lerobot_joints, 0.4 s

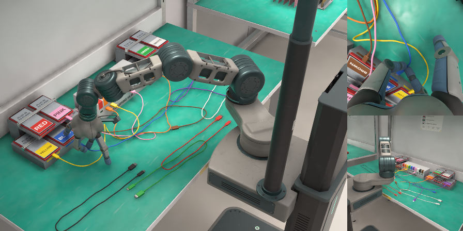R joints 36 -88 59 53 16 60 -53, 576 299 46, 18 0 -98, 0 100 0, 0, tips 0 -7 157, 97 0 156, 0 11 157, -97 0 155. Torso joints 563. Base. Camera -368 1107 1201, 44 -62 -64, -82 -58 0
{"j1.pos": 36.2, "j2.pos": -88.3, "j3.pos": 59.0, "j4.pos": 53.4, "j5.pos": 16.4, "j6.pos": 60.2, "j7.pos": -52.9, "grip.pos": 0, "thumb_x.pos": 0.0, "thumb_y.pos": -7.4, "thumb_z.pos": 156.6, "index_x.pos": 97.5, "index_y.pos": 0.0, "index_z.pos": 156.0, "middle_x.pos": 0.0, "middle_y.pos": 11.3, "middle_z.pos": 156.9, "ring_x.pos": -97.4, "ring_y.pos": 0.0, "ring_z.pos": 155.4, "t1.pos": 562.6, "forward.pos": 0.0, "left.pos": 0.0, "turn_left.pos": 0.0}

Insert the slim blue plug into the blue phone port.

{"j1.pos": 35.0, "j2.pos": -86.7, "j3.pos": 59.4, "j4.pos": 52.8, "j5.pos": 16.9, "j6.pos": 60.2, "j7.pos": -53.8, "grip.pos": 0, "thumb_x.pos": 0.0, "thumb_y.pos": 15.1, "thumb_z.pos": 141.8, "index_x.pos": 97.4, "index_y.pos": 0.0, "index_z.pos": 156.1, "middle_x.pos": 0.0, "middle_y.pos": -22.1, "middle_z.pos": 132.1, "ring_x.pos": -98.0, "ring_y.pos": 0.0, "ring_z.pos": 155.3, "t1.pos": 562.6, "forward.pos": 0.1, "left.pos": 0.0, "turn_left.pos": 0.0}
